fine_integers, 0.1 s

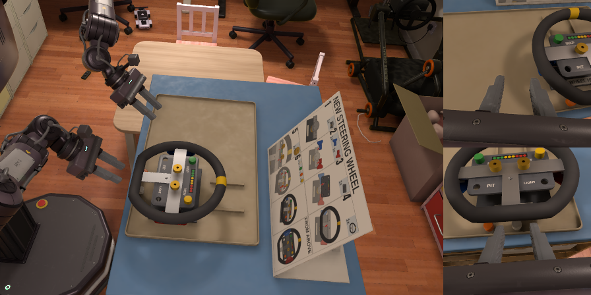R 408 -111 99, 76 1 -65, 1 -100 0, 34. L 474 87 141, 73 -16 -67, -22 -98 0, 35. Base. Camera 639 -712 919, 3 66 -75, 100 4 8
40757,-11120,9910,-28475,-198,-13205,3443,47424,8671,14138,27726,-3046,12393,3494,0,0,0

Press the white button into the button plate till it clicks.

41495,-10495,7388,-28532,-84,-13209,3442,47454,14102,13864,27809,-2534,12545,3494,15,10,-5
